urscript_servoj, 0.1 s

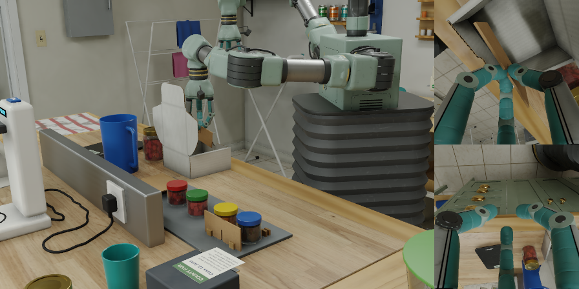R joints -13 137 16 109 -73 88 90, 391 -365 276, 0 0 -100, 0 100 0, 28, tips 0 -22 146, 19 11 146, -19 11 146. L joints 94 13 -85 85 -127 118 64, 522 18 132, 0 0 -100, 85 52 0, 0, tips 0 10 147, 6 -4 146, -6 -4 146. Torso joints 398. Base. Camera 555 1543 508, -5 -96 -28, -100 6 -3
servoj([-0.2291, 2.3852, 0.2728, 1.9099, -1.2728, 1.5384, 1.5630]) # right
rq_move(204) # right
set_thumb([0.000, -0.022, 0.146]) # right
set_index([0.019, 0.011, 0.146]) # right
set_middle([-0.019, 0.011, 0.146]) # right
servoj([1.6422, 0.2344, -1.4903, 1.4801, -2.2080, 2.0570, 1.1091]) # left
rq_move(255) # left
set_thumb([0.000, 0.010, 0.147]) # left
set_index([0.006, -0.004, 0.146]) # left
set_middle([-0.006, -0.004, 0.146]) # left
set_torso([0.398])
set_base([0.000, 0.000, 0.0000])

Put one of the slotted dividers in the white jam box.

servoj([-0.2296, 2.3850, 0.2726, 1.9091, -1.2728, 1.5385, 1.5624]) # right
servoj([1.6481, 0.2120, -1.5402, 1.4243, -2.2158, 2.0704, 1.0735]) # left
set_thumb([0.000, 0.001, 0.142]) # left
set_index([-0.004, 0.003, 0.140]) # left
set_middle([0.004, 0.003, 0.140]) # left
